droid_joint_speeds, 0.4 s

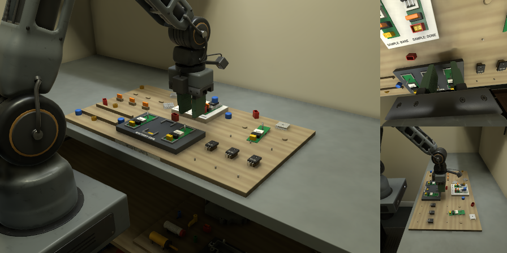R joints 8 17 116 1 45 -5, 461 -50 73, 4 1 -100, -6 -100 -1, 31. Torso joints 462. Base. Camera -215 -549 426, 72 54 -43, 59 -81 -2

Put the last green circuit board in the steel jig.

[0.49, 0.43, -0.65, 0.06, 0.17, -0.67, 0.67, 0.000, 0.000, 0.000, 0.000]
